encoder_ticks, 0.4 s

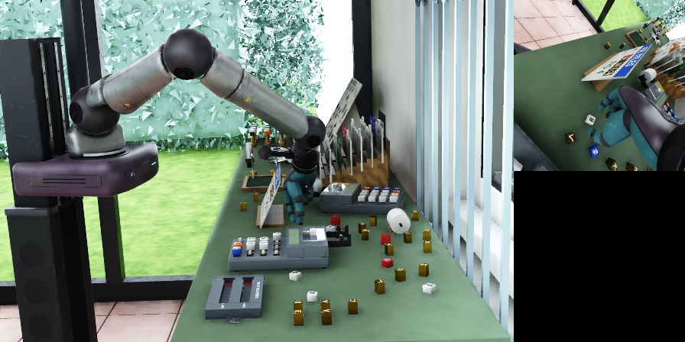R joints 27 69 54 89 -30 52 -91, 499 132 43, 7 -14 -99, -47 87 -16, 25, tips 15 19 124, 15 74 125, 6 43 74, -10 40 66, -21 39 59. Torso joints 719. Base. Camera 828 -1436 501, -25 95 -21, 97 25 -5
2354,2837,2660,3063,1703,2641,1012,25,15,19,124,15,74,125,6,43,74,-10,40,66,-21,39,59,719,0,0,2048

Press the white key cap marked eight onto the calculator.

2344,2863,2643,3054,1692,2622,1006,15,15,25,124,15,65,125,6,43,74,-10,40,66,-21,39,59,719,0,0,2048
